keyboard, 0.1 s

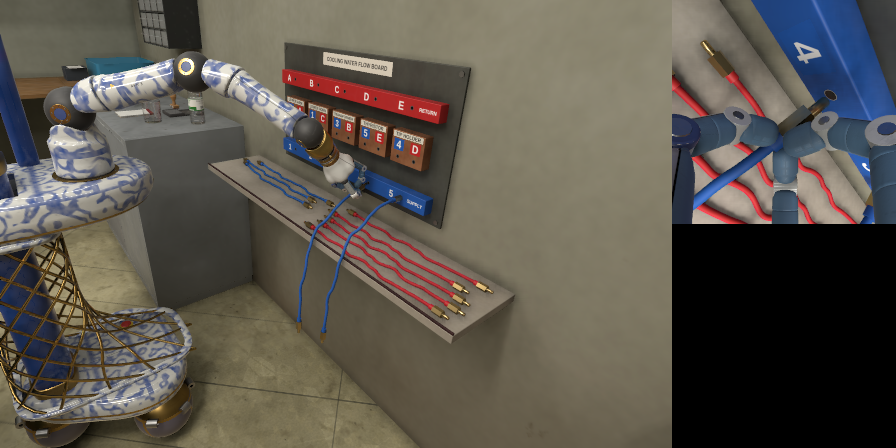R 82 443 1078, 55 74 38, 80 -33 -50, 7, tips 0 -13 133, 7 4 126, -11 7 134. Base. Camera 1314, 2 46 89, 100 -4 0

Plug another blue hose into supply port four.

> x6
